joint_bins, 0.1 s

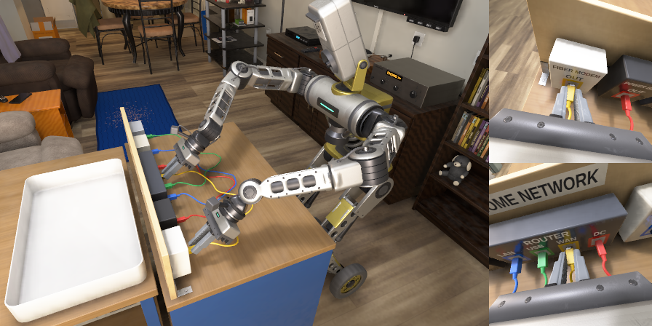R joints 104 11 -121 67 -118 49 80, 693 -77 872, 76 -4 -65, -5 -100 0, 14. L joints 104 35 -120 69 -107 33 49, 710 255 872, 76 -4 -65, -5 -100 0, 14. Torso joints 276. Base. Camera 850 801 1543, -37 -72 -59, -89 45 1

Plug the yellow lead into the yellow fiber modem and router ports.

126 126 129 122 131 126 123 0 126 125 129 122 131 127 124 0 128 128 128 128
